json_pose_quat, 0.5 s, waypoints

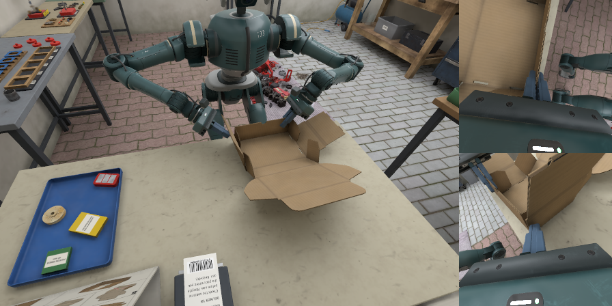R 442 -161 55, 42 75 -51, 88 -48 1, 0. L 429 74 52, 2 -57 -82, -100 -2 -1, 3. Base. Camera 1047 -304 618, -66 17 -73, 24 97 1
{"right": {"position": [0.442, -0.161, 0.055], "rotation": [0.248, -0.746, -0.444, -0.429], "gripper": 0.000}, "left": {"position": [0.429, 0.074, 0.052], "rotation": [0.205, 0.683, -0.667, 0.215], "gripper": 0.003}, "base": [0.000, 0.000, 0.000]}

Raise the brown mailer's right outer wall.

{"right": {"position": [0.398, -0.178, 0.062], "rotation": [0.252, -0.745, -0.444, -0.430]}, "left": {"position": [0.426, 0.072, 0.048], "rotation": [0.214, 0.674, -0.675, 0.210], "gripper": 0.000}}
